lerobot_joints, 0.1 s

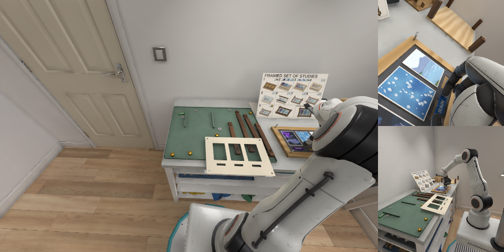R joints 37 20 96 -54 51 58, 527 -463 38, -1 -1 -100, 11 -99 1, 25, tips 24 35 155, 24 99 157, 9 64 89, -14 61 79, -31 59 72. Torso joints 340. Base. Camera 22 167 609, 70 10 -71, 15 -99 0
{"j1.pos": 37.3, "j2.pos": 20.4, "j3.pos": 96.3, "j4.pos": -53.8, "j5.pos": 50.5, "j6.pos": 57.9, "grip.pos": 19, "thumb_x.pos": 24.1, "thumb_y.pos": 34.7, "thumb_z.pos": 155.1, "index_x.pos": 23.9, "index_y.pos": 98.7, "index_z.pos": 156.8, "middle_x.pos": 8.9, "middle_y.pos": 64.2, "middle_z.pos": 88.9, "ring_x.pos": -14.1, "ring_y.pos": 61.0, "ring_z.pos": 79.5, "little_x.pos": -31.0, "little_y.pos": 59.3, "little_z.pos": 71.8, "t1.pos": 340.0, "forward.pos": 0.0, "left.pos": 0.0, "turn_left.pos": 0.0}

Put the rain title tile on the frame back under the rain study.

{"j1.pos": 37.8, "j2.pos": 20.7, "j3.pos": 97.7, "j4.pos": -53.7, "j5.pos": 47.8, "j6.pos": 60.2, "grip.pos": 7, "thumb_x.pos": 24.0, "thumb_y.pos": 41.2, "thumb_z.pos": 152.8, "index_x.pos": 24.9, "index_y.pos": 91.8, "index_z.pos": 154.6, "middle_x.pos": 8.9, "middle_y.pos": 64.2, "middle_z.pos": 88.8, "ring_x.pos": -14.3, "ring_y.pos": 61.4, "ring_z.pos": 79.2, "little_x.pos": -30.4, "little_y.pos": 59.3, "little_z.pos": 71.8, "t1.pos": 339.9, "forward.pos": 0.1, "left.pos": 0.0, "turn_left.pos": 0.0}
